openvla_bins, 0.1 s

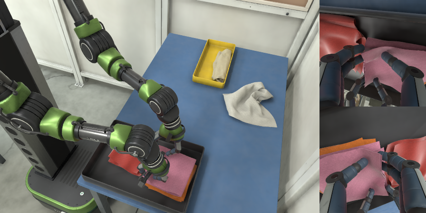R -30 243 917, -15 48 86, -85 -51 13, 17, tips 0 -18 145, 12 16 146, -12 17 146. L 11 166 978, -28 68 67, 89 44 -7, 32, tips 0 25 146, 12 -24 147, -12 -23 147. Base. Camera 892, 0 -66 -75

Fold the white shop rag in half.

127 128 128 128 128 128 104 128 126 128 128 130 128 128 130 128 127 128 128 129 128 128 107 128 128 128 128 128 128 128 128 128 128 128 128
